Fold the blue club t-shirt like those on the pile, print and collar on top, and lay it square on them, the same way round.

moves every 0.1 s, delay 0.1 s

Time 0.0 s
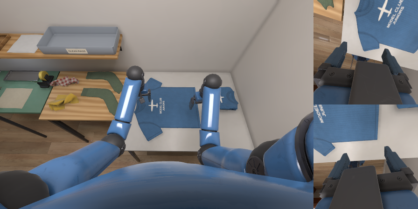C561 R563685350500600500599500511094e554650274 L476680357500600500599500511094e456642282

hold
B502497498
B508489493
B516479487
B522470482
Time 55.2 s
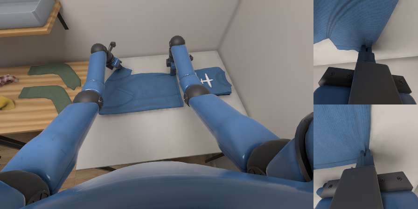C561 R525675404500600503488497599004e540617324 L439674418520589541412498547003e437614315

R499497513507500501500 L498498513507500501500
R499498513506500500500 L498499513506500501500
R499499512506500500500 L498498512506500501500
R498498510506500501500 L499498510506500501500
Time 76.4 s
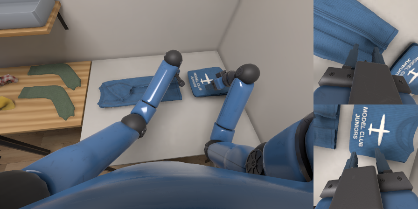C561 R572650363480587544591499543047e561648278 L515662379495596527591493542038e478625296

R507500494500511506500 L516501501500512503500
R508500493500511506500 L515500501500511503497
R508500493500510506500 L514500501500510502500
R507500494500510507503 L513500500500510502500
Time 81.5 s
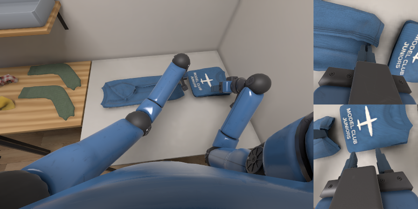C561 R578650357479584551598517512050e562650272 L527665380503596528599493512004e483622298

L484475498501500494500
L481476498501500494500
L479476498501500494500
L477477497500500493500
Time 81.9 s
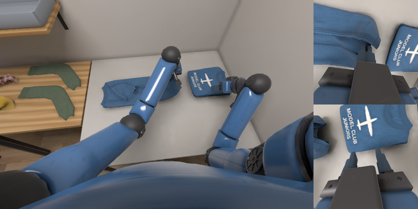C561 R578650357479584551598517512050e562650272 L519654379512595530598484512004e477626296

L477478497500500493500
L477479498501500493500
L477479498501500493500
L476479497500500494500
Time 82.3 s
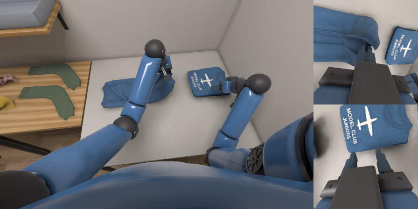C561 R578650357479584551598517512050e562650272 L509644378522592531596473512004e470629296

L476479497500500494500
L477480497501500493500
L476481497501500493500
L475483497500500494500
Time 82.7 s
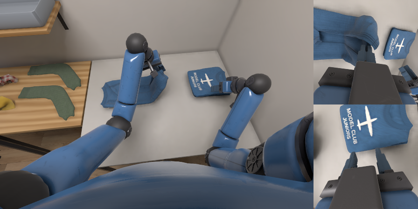C561 R578650357479584551598517512050e562650272 L499635377531589532592464511004e463631297

L475486497500500494500
L475489497500500494500
L476492497501500495500
L478495497501500496500
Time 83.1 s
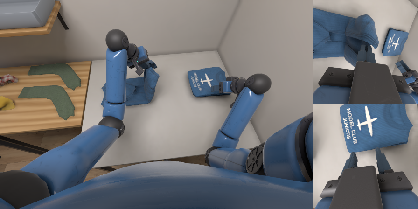C561 R578650357479584551598517512050e562650272 L487629375539586533589455511004e455632298

L481498498500500496500
L484499498500500496500
L490499499
hold
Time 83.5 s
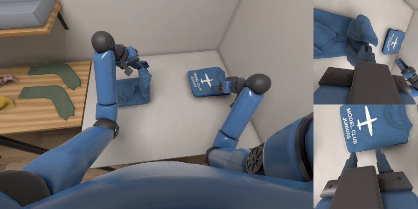C561 R578650357479584551598517512050e562650272 L479628374544583533586450511004e449633296

L500500500
hold
hold
hold
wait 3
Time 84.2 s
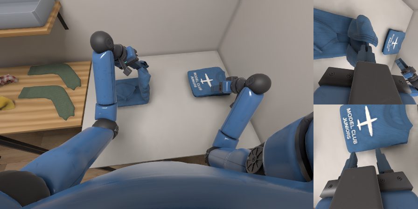C561 R578650357479584551598517512050e562650272 L479629375544583533586450511004e449634296

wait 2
L494500498500500499500
L488501497500500498500
L484502497501500497500
L482503498501500496500
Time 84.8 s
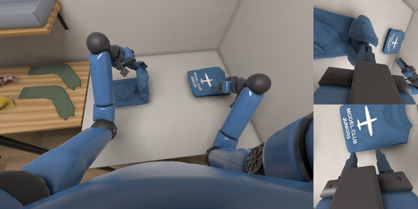C561 R578650357479584551598517512050e562650272 L476629374546582533585449511004e447634295

L480506497500500496500
L479507497500500496500
L478509497501500496500
L478511497501500496500
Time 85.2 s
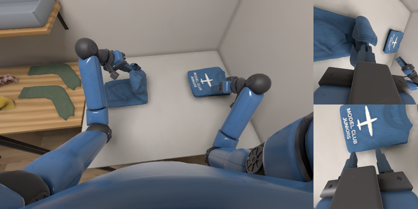C561 R578650357479584551598517512050e562650272 L467632373551579534582443510004e442636292

L478513497500500495500
L478514497500500495500
L479516498501500495500
L479517497501500495500
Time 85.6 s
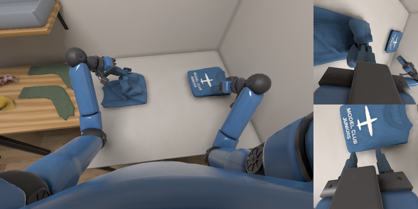C561 R578650357479584551598517512050e562650272 L457638372557575535577437510004e437639287

L480518497500500495500
L481518498500500495500
L481519497501500495500
L482519497501500495500
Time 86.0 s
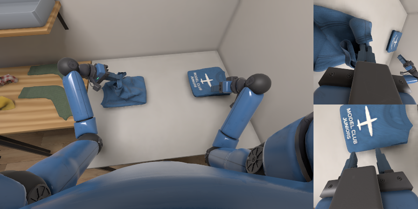C561 R578650357479584551598517512050e562650272 L448646370562570535572431509004e433641283

L484519498501500496500
L485519498501499496500
L487519498500500496500
L488519499500500496500
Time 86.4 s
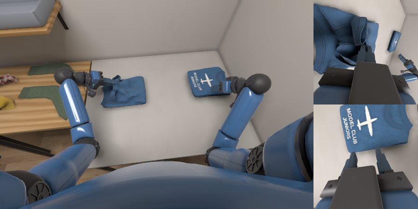C561 R578650357479584551598517512050e562650272 L441655369567565536567426508004e430643279

L490518499501500496500
L491517499501500497500
L493515499500500497500
L495512499500500497500
